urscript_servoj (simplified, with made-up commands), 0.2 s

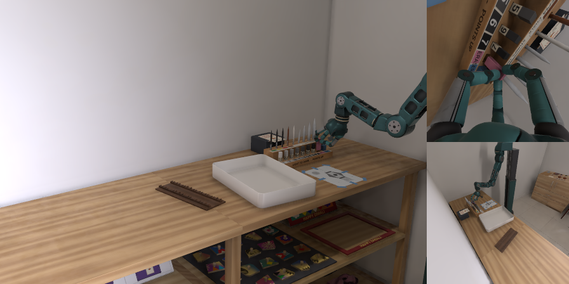R joints -28 24 87 0 -105 5, 560 252 85, 65 30 -70, 64 28 72, 10, tips 0 -4 145, 15 9 151, -16 9 151. Torso joints 702. Base. Camera -1416 1218 747, 93 -22 -30, -23 -97 0
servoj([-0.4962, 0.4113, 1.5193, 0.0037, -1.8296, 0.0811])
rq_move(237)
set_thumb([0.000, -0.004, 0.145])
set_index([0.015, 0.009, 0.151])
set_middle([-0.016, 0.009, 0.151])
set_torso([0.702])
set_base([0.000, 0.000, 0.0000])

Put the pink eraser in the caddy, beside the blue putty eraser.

servoj([-0.4868, 0.4151, 1.4998, 0.0180, -1.8203, 0.0614])
rq_move(255)
set_thumb([0.000, -0.003, 0.145])
set_index([-0.003, -0.001, 0.140])
set_middle([0.001, -0.001, 0.141])
set_base([0.000, 0.000, 0.0001])
